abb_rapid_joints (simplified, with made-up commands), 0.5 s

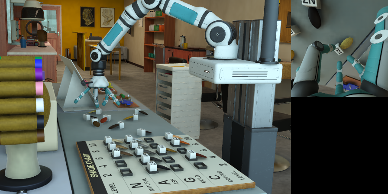R joints 36 58 80 0 42 72, 561 -368 53, 0 0 -100, -32 -95 0, 46, tips 0 -31 146, 112 -36 130, 18 25 146, -18 26 146, -112 -37 129. Torso joints 835. Base. Camera 684 1479 433, -19 -96 -18, -98 19 2
MoveAbsJ [36.4,58.0,79.8,0.3,42.3,72.2], v10, fine, tool0;
g_MoveTo 45.9;
Set_thumb [0.0,-30.9,146.4];
Set_index [112.2,-36.2,129.5];
Set_middle [17.8,24.8,146.4];
Set_ring [-18.3,25.5,146.2];
Set_little [-112.5,-37.0,129.4];
Set_torso [834.8];
Set_base [0.0,0.0,0.0];

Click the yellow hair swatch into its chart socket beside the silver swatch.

MoveAbsJ [36.2,58.0,80.1,0.2,41.9,72.4], v10, fine, tool0;
g_MoveTo 46.2;
Set_thumb [0.0,-30.2,146.4];
Set_index [111.8,-36.3,130.3];
Set_middle [18.1,24.7,146.5];
Set_ring [-18.2,25.1,146.3];
Set_little [-112.4,-37.0,129.5];
